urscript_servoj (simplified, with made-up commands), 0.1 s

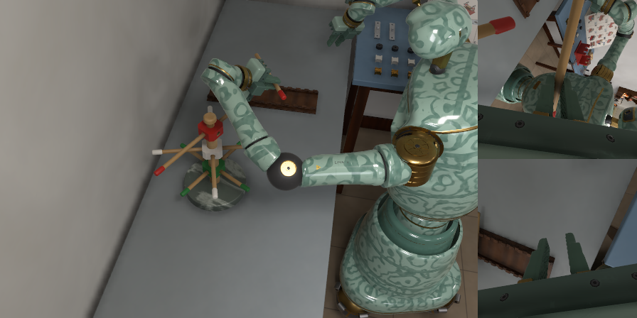R joints 136 77 -120 129 -132 90 74, 489 -356 163, 38 -8 -92, -70 -68 -23, 25. L joints 102 36 -60 72 -87 126 -29, 528 137 345, -42 -73 -53, -38 -39 84, 11. Torso joints 198. Base. Camera 171 1078 1232, 28 -57 -77, -90 -44 -1
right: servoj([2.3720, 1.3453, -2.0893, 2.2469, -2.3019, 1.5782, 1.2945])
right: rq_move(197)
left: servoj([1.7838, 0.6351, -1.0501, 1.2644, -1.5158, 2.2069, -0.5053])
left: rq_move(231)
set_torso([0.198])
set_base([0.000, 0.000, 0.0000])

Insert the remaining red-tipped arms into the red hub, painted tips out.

right: servoj([2.3726, 1.3465, -2.0892, 2.2491, -2.3033, 1.5789, 1.2953])
left: servoj([1.7831, 0.6360, -1.0491, 1.2664, -1.5149, 2.2062, -0.5051])
left: rq_move(255)
set_base([0.013, 0.011, 0.1225])
